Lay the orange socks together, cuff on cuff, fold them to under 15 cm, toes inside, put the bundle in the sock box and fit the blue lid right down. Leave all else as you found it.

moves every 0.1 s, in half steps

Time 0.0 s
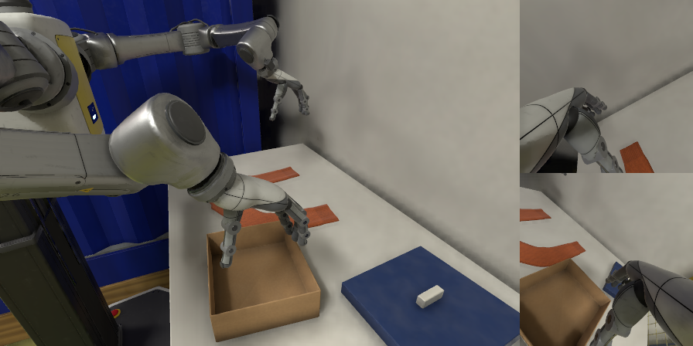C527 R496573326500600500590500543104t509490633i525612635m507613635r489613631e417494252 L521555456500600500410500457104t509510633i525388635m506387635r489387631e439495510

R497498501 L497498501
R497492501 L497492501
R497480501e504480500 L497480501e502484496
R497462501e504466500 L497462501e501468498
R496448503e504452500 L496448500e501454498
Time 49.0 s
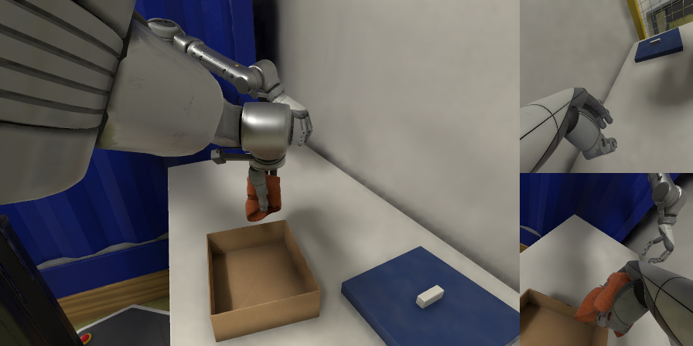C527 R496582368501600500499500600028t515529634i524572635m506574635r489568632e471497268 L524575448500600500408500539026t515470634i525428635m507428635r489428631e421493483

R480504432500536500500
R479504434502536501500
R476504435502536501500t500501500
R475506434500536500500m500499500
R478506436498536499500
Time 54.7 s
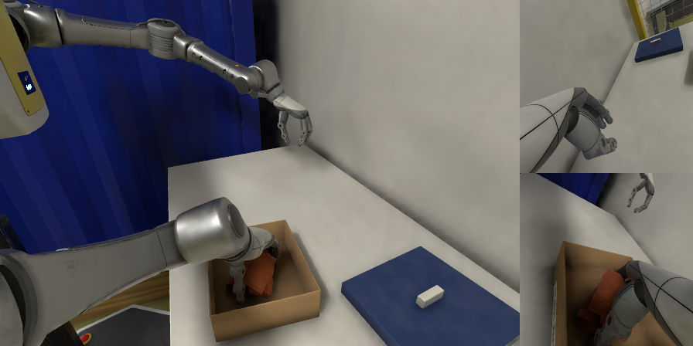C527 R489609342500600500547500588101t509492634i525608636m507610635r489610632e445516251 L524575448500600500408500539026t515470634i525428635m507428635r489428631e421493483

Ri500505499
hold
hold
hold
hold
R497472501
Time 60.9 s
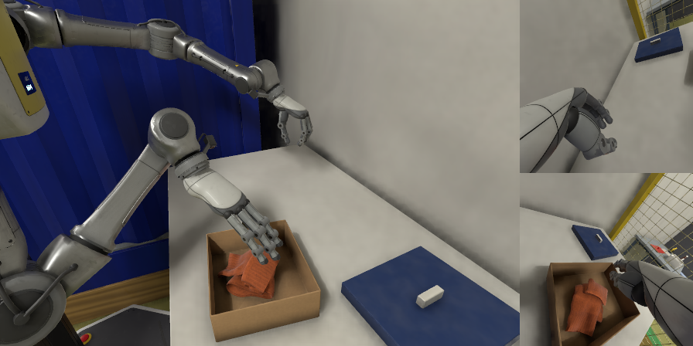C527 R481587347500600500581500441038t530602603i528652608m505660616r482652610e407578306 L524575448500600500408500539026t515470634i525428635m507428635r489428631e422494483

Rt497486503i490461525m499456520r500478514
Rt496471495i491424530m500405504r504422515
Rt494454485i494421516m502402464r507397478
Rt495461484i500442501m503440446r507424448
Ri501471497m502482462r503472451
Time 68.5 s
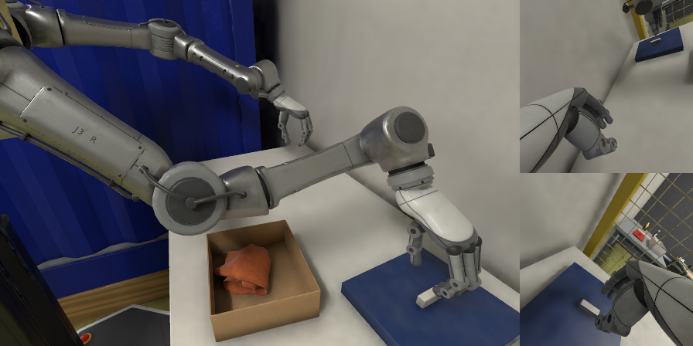C527 R567589322499600501541501409040t514523634i524579635m506578635r489579631e469551329 L524575448500600500408500539026t515470634i525428635m507428635r489428631e421493483

R501496498
hold
hold
R498522499r500498500
R498544499t500505500i500497500m500499500
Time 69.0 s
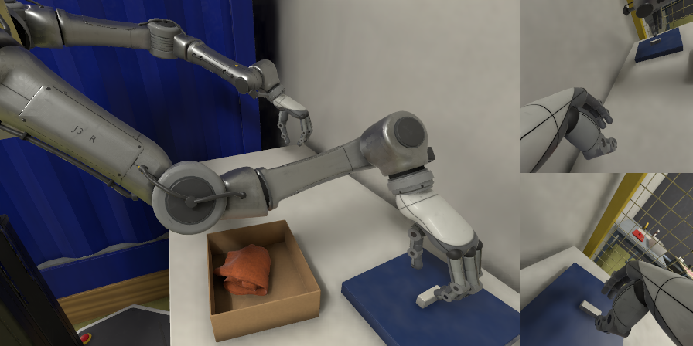C527 R567593321500600500541500409040t514523634i524579635m506578635r489578631e469551330 L524575448500600500408500539026t515470634i525428635m507428635r489428631e421493483

R496550498t500501500i500499500r500499500
R496540500t500502500i500498500r500499500
R496534500t500507499i500495499m500497500
R496530500t500501500i500499500m500500501
R496518500t500498500
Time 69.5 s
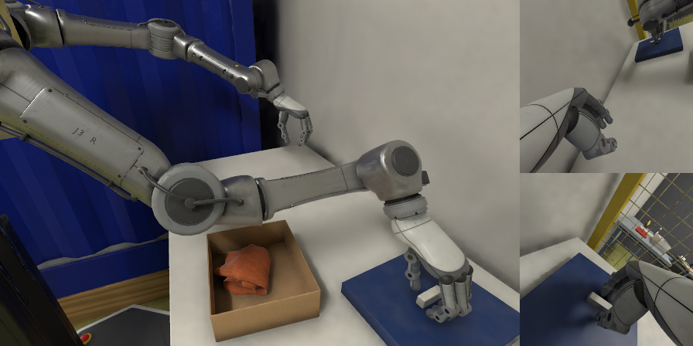C527 R567603321500600500541500409032t515528633i524575635m506577636r489577631e468552331 L524575448500600500408500539026t515470634i525428635m507428635r489428631e421493483

Rt499496501m500501500
hold
R497496501t500500501i500498500m500497499r500498500
Rt501504500i500495500m500495500r500495500
Rt501506500m500495500r500495500
Rt501506500i500495500m500495500r500495500
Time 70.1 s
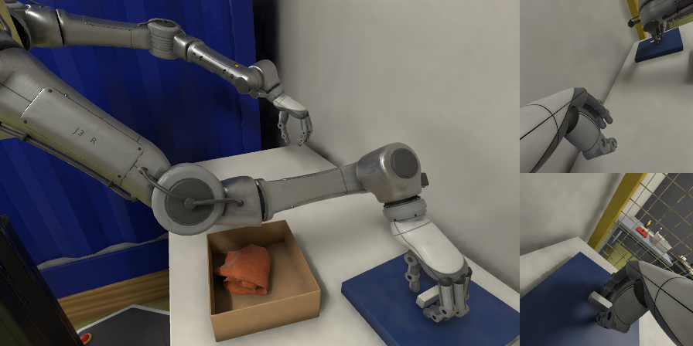C527 R567604321500600500541500409027t515529634i524571635m506572635r489572631e468552331 L524575448500600500408500539026t515470634i525428635m507428635r489428631e421493483

Rt501505500i500495500m500495500r500495500
Rt501504500i500495500m500495500r500495500
Rt501505500i500495500m500495500r500495500
Rt501505500i500495500m500495500r500495500
Rt501505500i500495500m500495500r500495500
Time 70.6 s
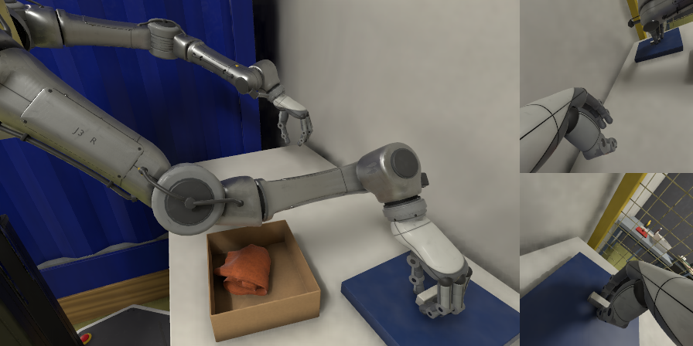C527 R567604321500600500541500409013t516536635i525564636m506564636r489564631e468552331 L524575448500600500408500539026t515470634i525428635m507428635r489428631e421493483

Rt500502500m500495500r500495500
Rt500505498i500497499m500499499r500495500
Rt501512496i499495497m500498498
Rt502518494i499492497m500497498
Rt502517494i499491497m500495498
Rt501516495i499490497
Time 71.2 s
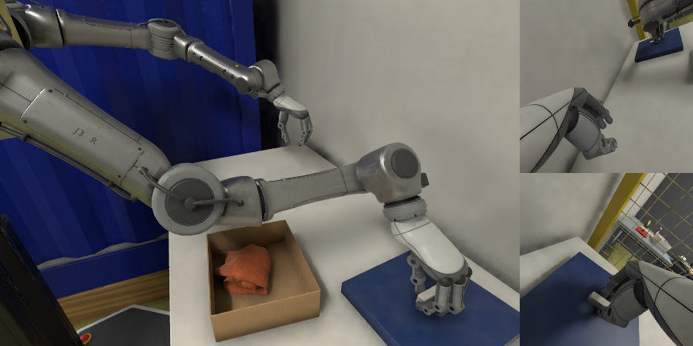C527 R567604321500600500541500409010t517538634i525563636m507564635r489558631e468552331 L524575448500600500408500539026t515470634i525428635m507428635r489428631e421493483

Rt501516495
Rt501516495
Rt501516495
Rt501516494
R497492501t501516494
R497466501t501516494m499494497
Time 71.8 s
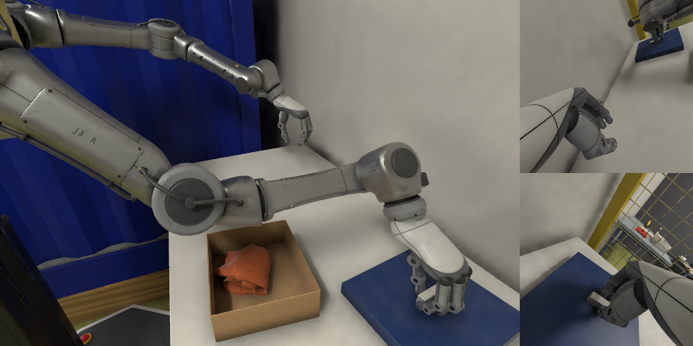C527 R567603321500600500541500409009t517538634i525563636m507564635r489558631e468552331 L524575448500600500408500539026t515470634i525428635m507428635r489428631e421493483

R496438500t501515494
R496418500t501515495
R495410502t501515495m500494498
R492406503500498500500t501516495e517482493
R482412505499492502500t501516495e509490487
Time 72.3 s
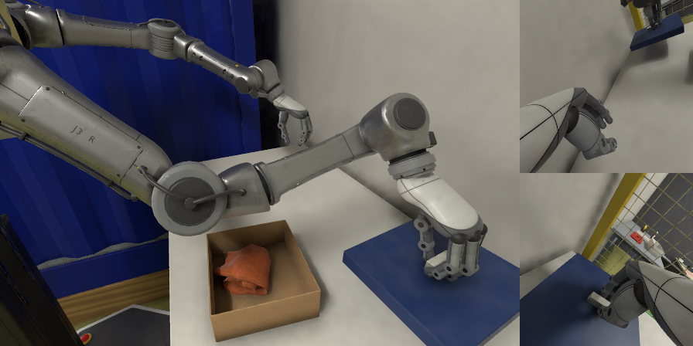C527 R566581321501600500542500409009t517538634i525563636m507564635r489558631e469551329 L524575448500600500408500539026t515470634i525428635m507428635r489428631e421493483

R460442509501480503500t501516495
R437474514504470502500t501516495
R426494515504464502500t501516495
R425496516504462502500t501515495i498490496
R427498517503462504500t501515494
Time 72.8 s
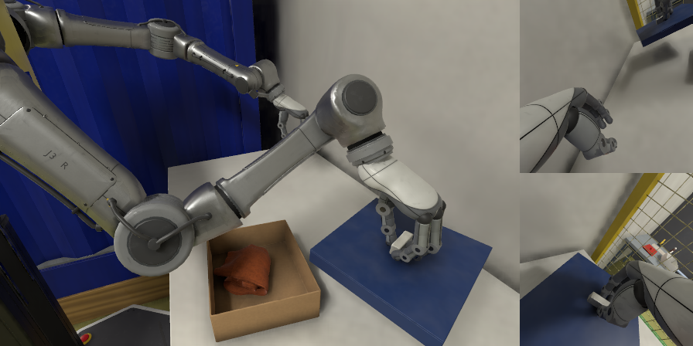C527 R550576325500600502566502425009t517538634i525563635m507564636r489558631e457561321 L524575448500600500408500539026t515470634i525428635m507428635r489428631e421493483

R429500518503462504500t501516494
R431500517504460502500t501516494
R432500516505460503500t501516495
R430500515505462503500t501515495e449520464
R429498516505462503500t501515495
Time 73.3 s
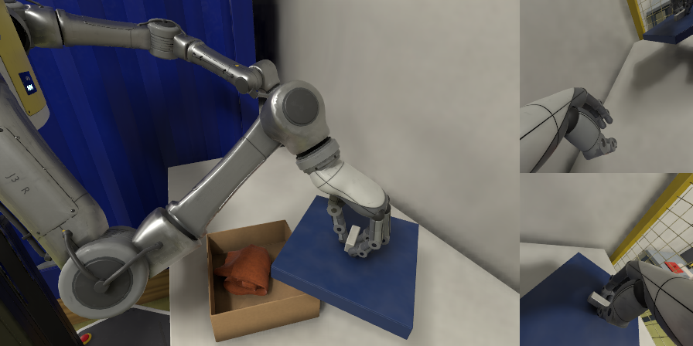C527 R532576329497600505588505452009t517538634i525563635m507564635r489558631e442569312 L524575448500600500408500539026t515470634i525428635m507428635r489428631e421493483

R429498516504462502500t501516495
R431500517504462502500t501516495
R431500517503460504500t501516495
R429498516504460504500t501516495
R429498516505462503500t501516495
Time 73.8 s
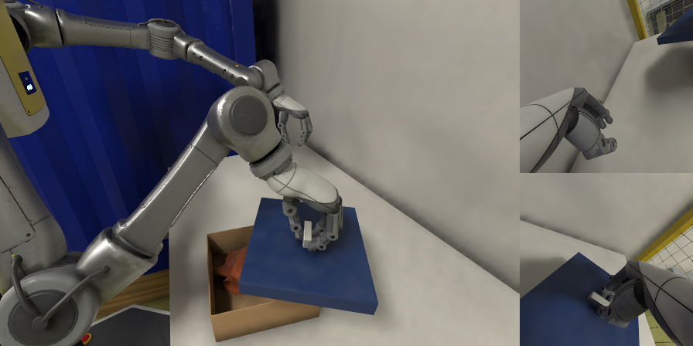C527 R514576333494600506599507486009t516538634i525563635m507564635r489558631e428573303 L524575448500600500408500539026t515470634i525428635m507428635r489428631e421493483

R428498516505462503500t501516495
R427500517504462502500t501516495
R429500518504462502500t501516495
R437506516505468503500t501516495
R453512510504476502500t501516495
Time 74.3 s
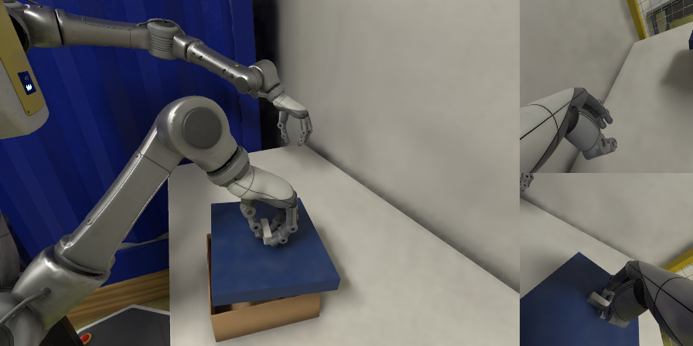C527 R497577337491599506598508517009t516538634i525563635m507564635r489558631e415574295 L524575448500600500408500539026t515470634i525428635m507428635r489428631e421493483

R472510506502486501500t501516495
Rt501516495
Rt501516495
R497498501t501516495m499494497
R496500500t501516495
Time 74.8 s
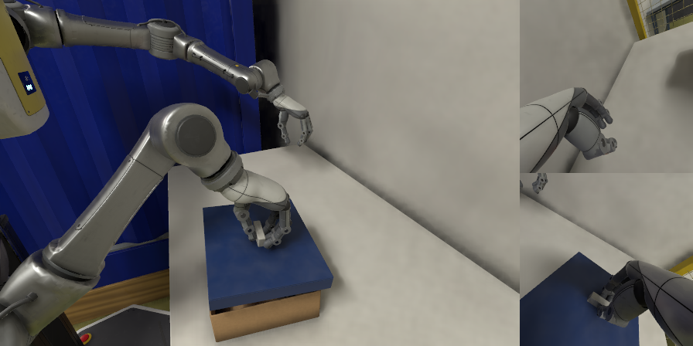C527 R495579338490599506597508521009t516538634i525563635m506563635r489558631e411574293 L524575448500600500408500539026t515470634i525428635m507428635r489428631e421494483

R493508501t501516494
R492518503501502498500t501516494
R492526503t501516494
R492528503t501516495
R488518505t501516495
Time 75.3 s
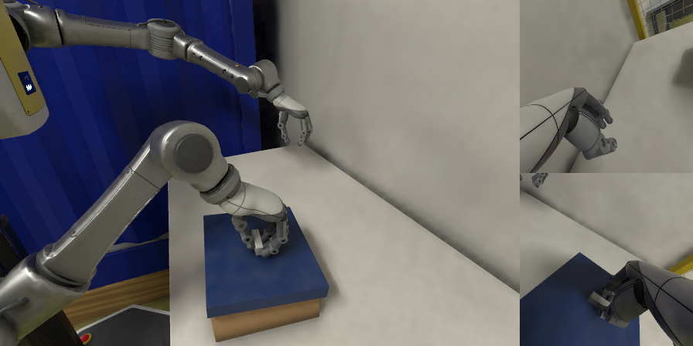C527 R494585338491599507598508520009t516538634i525563635m506563635r489558631e406575294 L524575448500600500408500539026t515470634i525428635m507428635r489428631e421494483

R484506510t501516495
R483502512497500496500t501516495
R484506510496500494500t501516495
R488512507495500491500t501516495
R488516505492500489500t501516495
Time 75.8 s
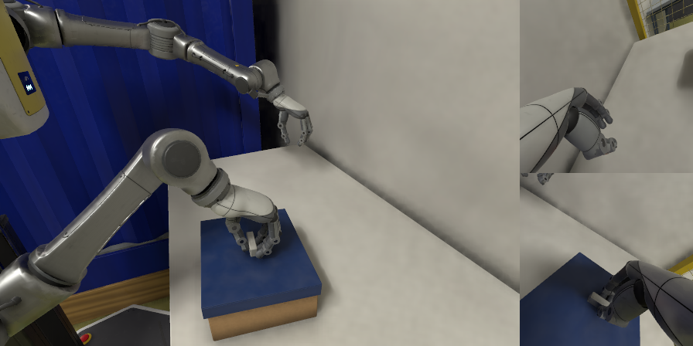C527 R491587340496600504598503520009t516538634i525563635m506563635r489558631e401575295 L524575448500600500408500539026t515470634i525428635m507428635r489428631e421494483

R491518505492500489500t501516495
R493518505494500490500t501516495
R496522503t501516495i499491497
R498524499t500516495
R498514499t500516495
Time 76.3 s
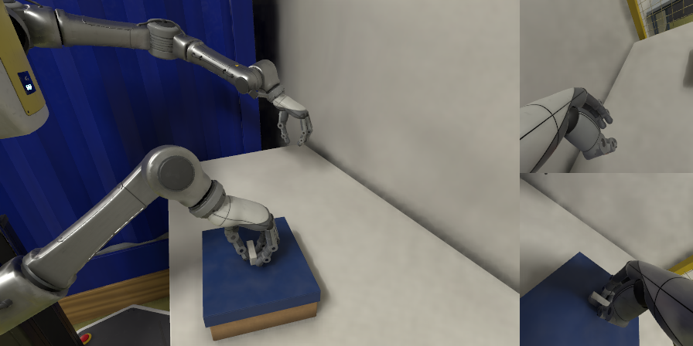C527 R491593340501600500598499520009t516538634i525563635m506563635r489558631e395576296 L524575448500600500408500539026t515470634i525428635m507428635r489428631e422494483

Rt500516495
Rt500516495
Rt500515495
Rt500512496i499493497m500496498
Rt500504499i500498499m500499499
Rt500499500i500501500m500501500
R498500499r500501500
Rt500499500i500501500m500501500r500502500
R497498501t500499500i500501500m500501500r500502500
Rt500497500i500503500m500503500r500504500
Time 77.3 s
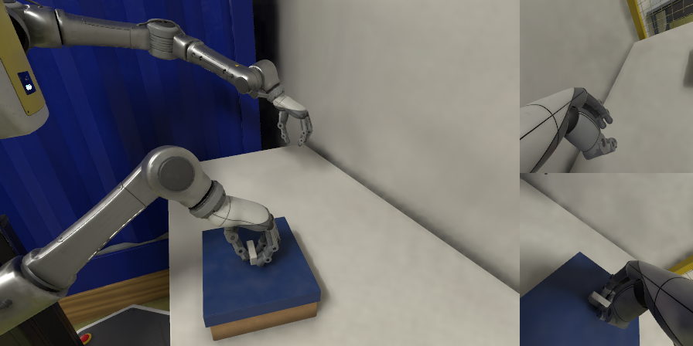C527 R491593340501600500598499520014t516536634i525565635m506566635r489560631e395576296 L524575448500600500408500539026t515470634i525428635m507428635r489428631e422494483

Rt499492500i500506500m500506500r500508500
R498492499t498488499i500509500m500509500r500512500
R498470499t498484499i500510500m500511500
R500446500t499491500i500508500r500511500
R514432494t500498500
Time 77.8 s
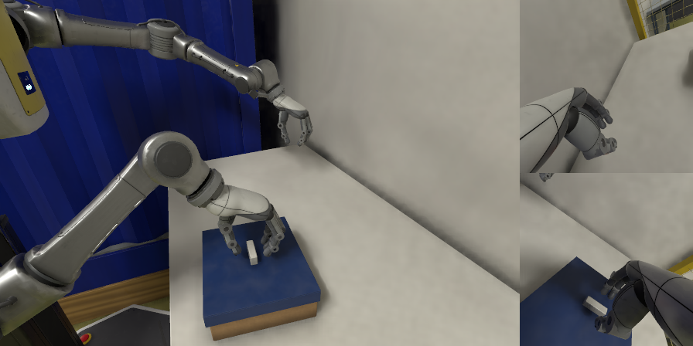C527 R491585340501600500598499520042t514520634i525578635m506578635r489576631e398576296 L524575448500600500408500539026t515470634i525428635m507428635r489428631e422494483

R532426485t500502501r500505500
R552432477
R565442472
R571448468
R569450469
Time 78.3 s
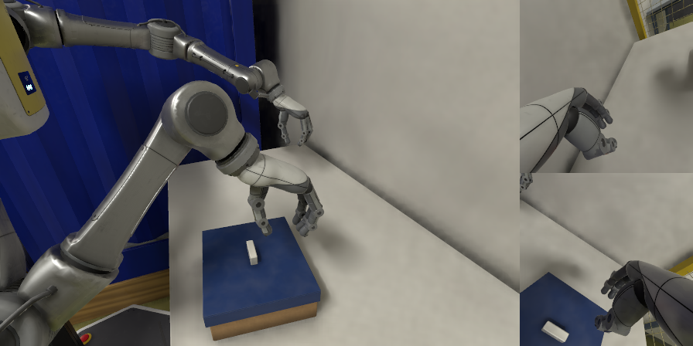C527 R508570333501600500598499520040t514523634i525579635m506579635r489579631e419572293 L524575448500600500408500539026t515470634i525428635m507428635r489428631e422494483

R555456474
R540466482
R521480490
hold
hold
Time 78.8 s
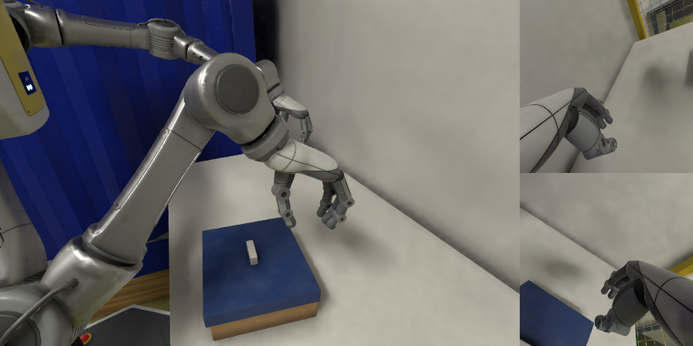C527 R515564330501600500598499520040t514523634i525579635m506579635r489579631e430568292 L524575448500600500408500539026t515470634i525428635m507428635r489428631e421493483

hold
hold
hold
hold
hold
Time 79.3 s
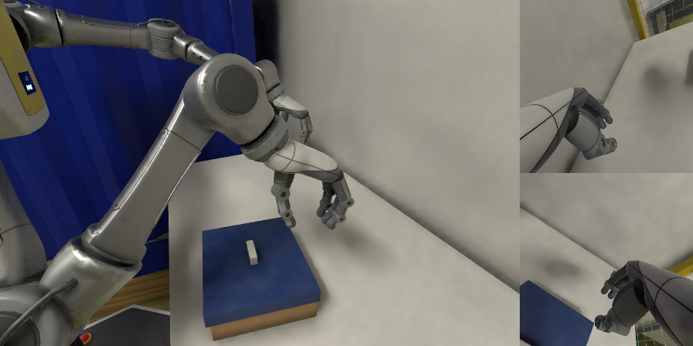C527 R515564330501600500598499520040t514523634i525579635m506579635r489579631e430568292 L524575448500600500408500539026t515470634i525428635m507428635r489428631e421493483

hold
hold
hold
hold
hold
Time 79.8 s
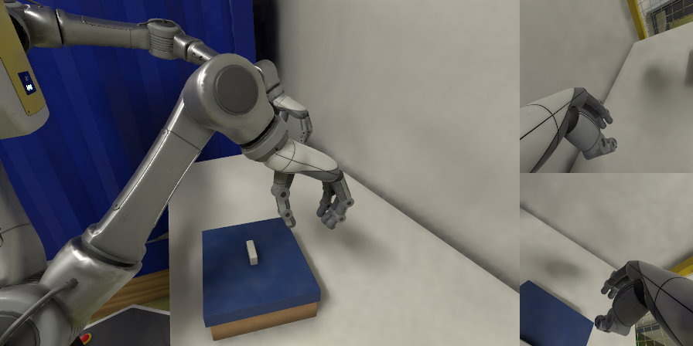C527 R515564330501600500598499520040t514523634i525579635m506579635r489579631e430568292 L524575448500600500408500539026t515470634i525428635m507428635r489428631e421493483

done
